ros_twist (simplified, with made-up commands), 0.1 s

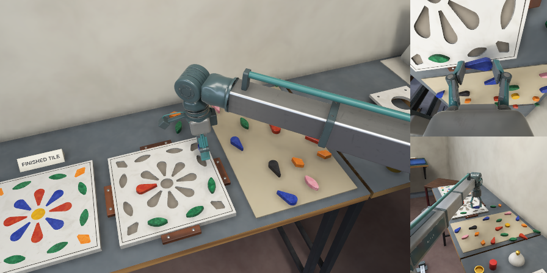R 689 494 67, -2 -7 -100, 96 -29 0, 56. Base. Camera 69 776 780, 65 -30 -70, -46 -89 -4

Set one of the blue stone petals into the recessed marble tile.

twist: {linear: {x: 0.008, y: 0.147, z: -0.027}, angular: {x: -0.01, y: 0.00, z: -1.13}}
gripper: {position: 0.047}
cmd_vel: {linear: {x: 0.000, y: 0.000}, angular: {z: 0.00}}
